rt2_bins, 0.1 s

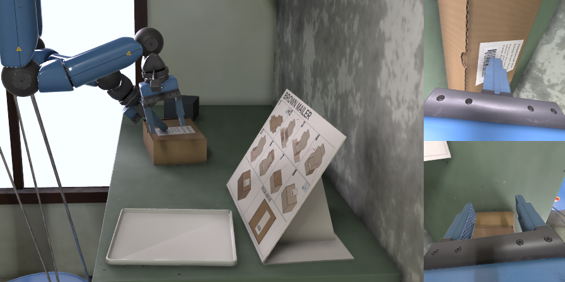R 428 -209 156, 21 0 -98, -98 0 -21, 70. L 453 3 88, 71 1 -70, 70 0 71, 0. Base. Camera 160 -1714 593, 24 92 -30, 97 -25 2

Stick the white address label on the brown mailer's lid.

0 128 128 128 128 128 128 64 136 128 132 128 128 128 255 128 128 128
